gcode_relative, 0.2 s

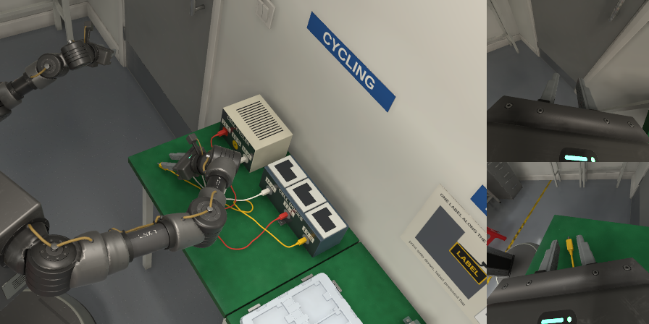R 629 -117 53, -7 82 -57, 100 9 0, 34. L 770 284 170, 80 23 -55, 27 -96 0, 34. Base. Camera -216 -777 1486, 55 27 -79, 59 -80 14

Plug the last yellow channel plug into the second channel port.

T1 G91 G1 X-0.8 Y5.6 Z-9.3
